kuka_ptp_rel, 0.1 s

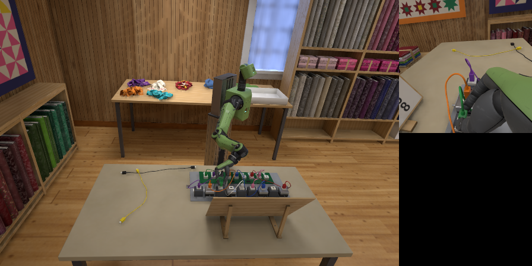R joints 32 62 61 -90 123, 411 -788 925, 37 -53 -77, -80 -59 2, 2, tips 15 35 124, 17 58 126, 7 45 62, -11 43 56. Torso joints 578. Base. Camera 923 -1722 1801, -52 71 -47, 79 62 6

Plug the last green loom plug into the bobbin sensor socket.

PTP_REL {A1 -0.01, A2 0.03, A3 -0.24, A4 0.24, A5 -0.21}
GRIP(0.0)
